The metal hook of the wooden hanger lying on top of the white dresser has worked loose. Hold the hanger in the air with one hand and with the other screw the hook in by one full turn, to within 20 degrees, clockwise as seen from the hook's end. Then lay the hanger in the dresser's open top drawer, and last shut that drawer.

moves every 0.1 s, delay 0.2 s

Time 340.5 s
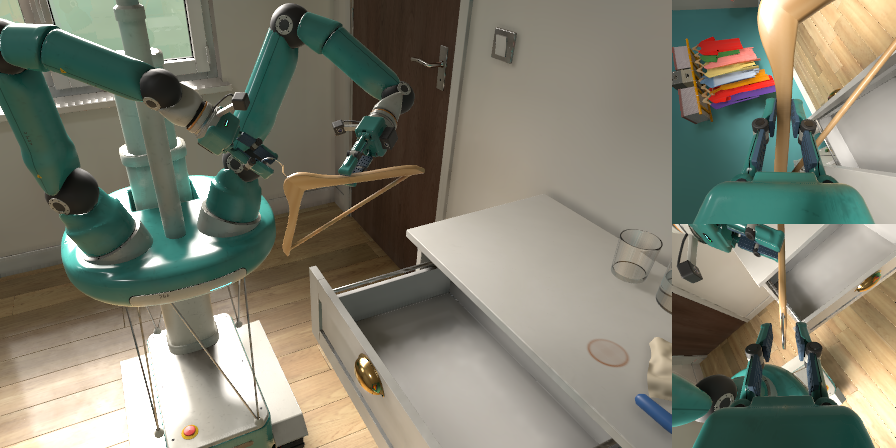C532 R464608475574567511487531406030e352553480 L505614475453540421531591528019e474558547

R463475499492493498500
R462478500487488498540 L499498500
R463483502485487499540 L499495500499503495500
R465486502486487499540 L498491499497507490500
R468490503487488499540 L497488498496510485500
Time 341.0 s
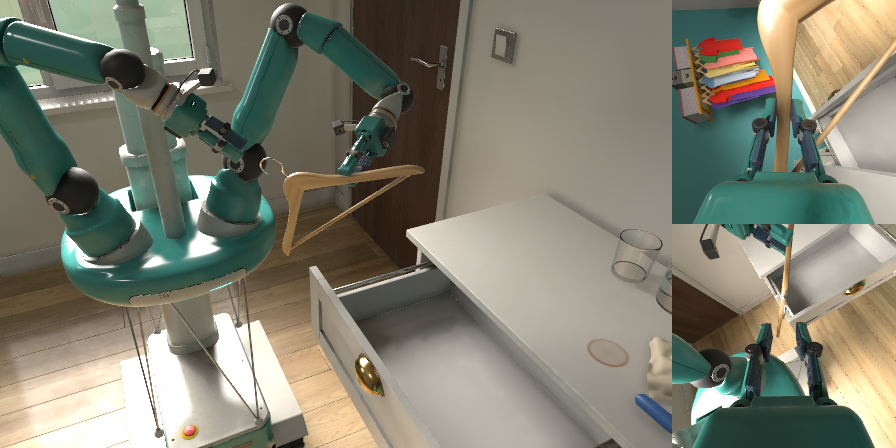C532 R448599475574566511499518402035e337553482 L505614475453540421532591528019e474558547

R472493503489490499540 L497489497495511483500
R477494503491492499531 L500492496494512481500
R481495503493493499500 L502496496494513480500
R489497502496496500500 L505502494494513480500
L507507493494513480500
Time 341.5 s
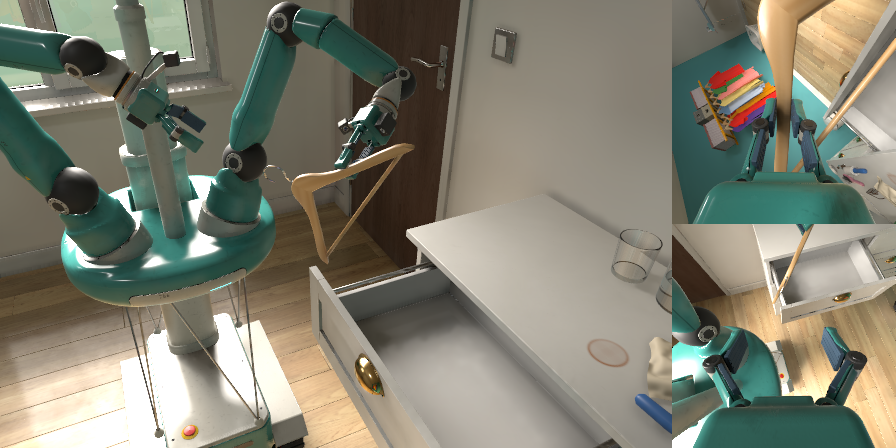C532 R432594476574566511519495402096e319558488 L504609473452550428566575508019e472557547

L509512491495513481500
R501499500500500500500 L511516491495514481500
L512521490495514480500
L513526489495514480500
L513531489495515481500
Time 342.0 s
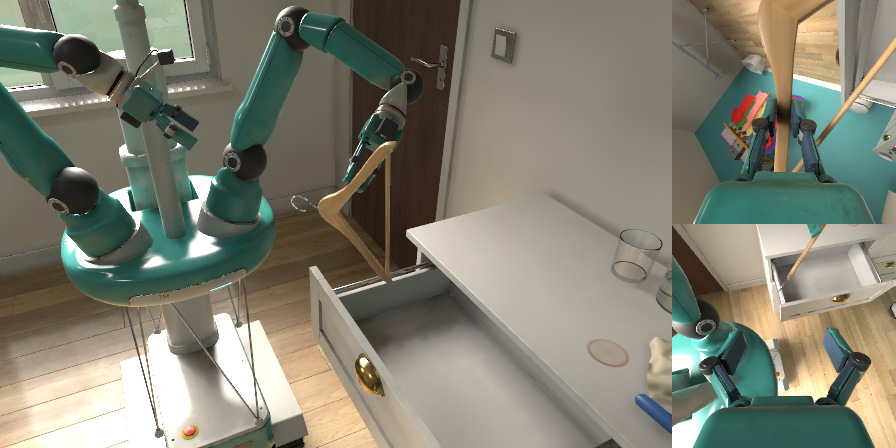C532 R431594477574567511520494402096e319558488 L509617468455561435588544481019e478559543

L513535490496516482500
L513538491497516482500
L513540492497516482500
L512541494497517482500
L511542496498517483500
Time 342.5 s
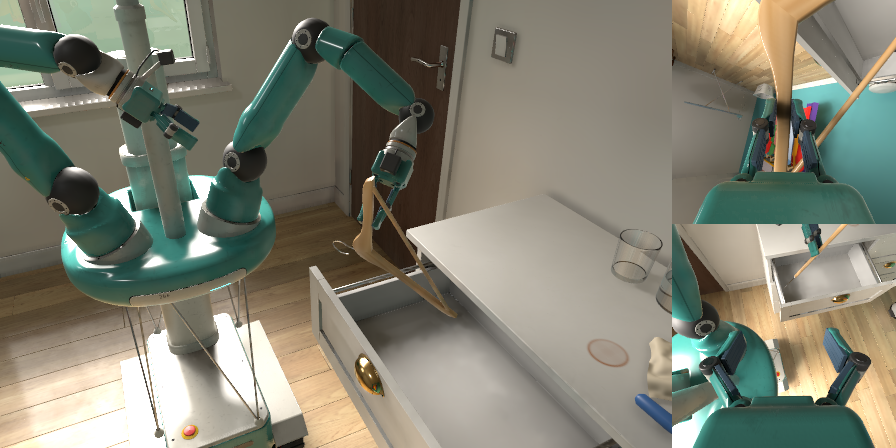C532 R431594477574567511520494402096e319558488 L516635463459570442588514455019e486564537

L511542498499517483500
L511540499500518483500
L511538501501518483500
L511536502501518483500
L512532504501518483500
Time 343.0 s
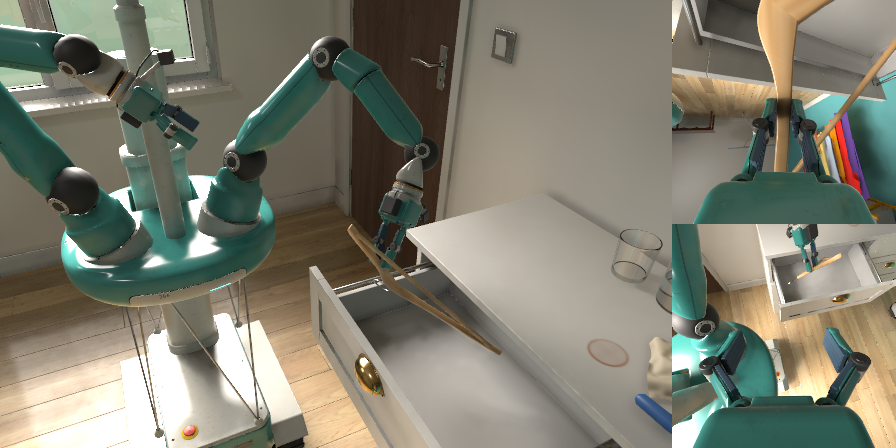C532 R431594477574567511520494402096e319558488 L522659461465581452568487428019e496571529

L513529505502519483500
L515526506503519483500
L517523506504518483500
L518520506505517483500
L518519505505517482500
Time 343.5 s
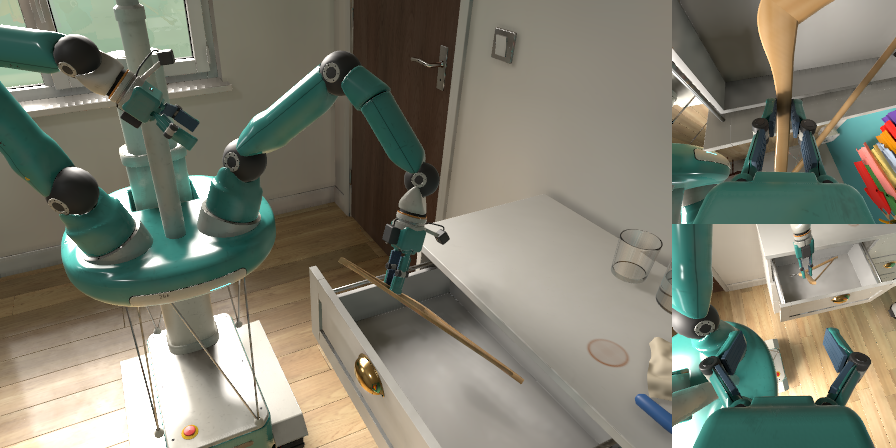C532 R431594476574567511520494402096e319558488 L529676464478591466532474409019e501578523

L518518503506518482500
L516519501507518483500
L513522498507518484500
L509524494507518484500
L505527489506518484500
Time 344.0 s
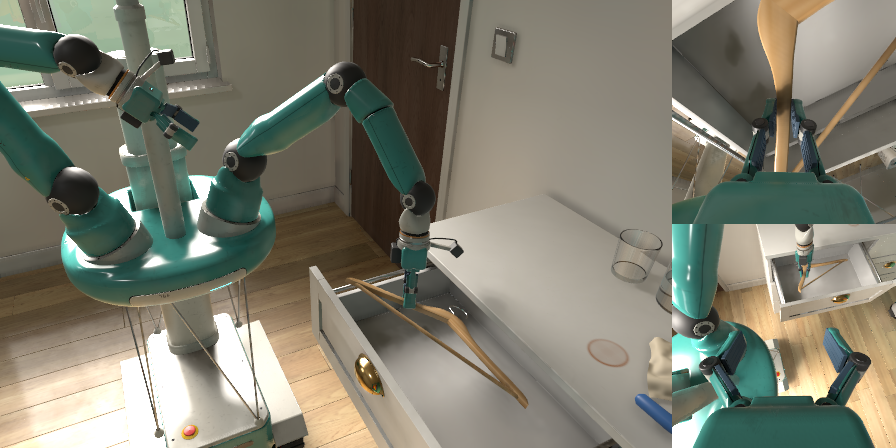C532 R431594476574567511520494402096e319558488 L540689465501598482488482402019e504583516

L503529485505518484500
L501528483503518485500
L500526482501516487500
L499525484499514490500
L500524486498511493500
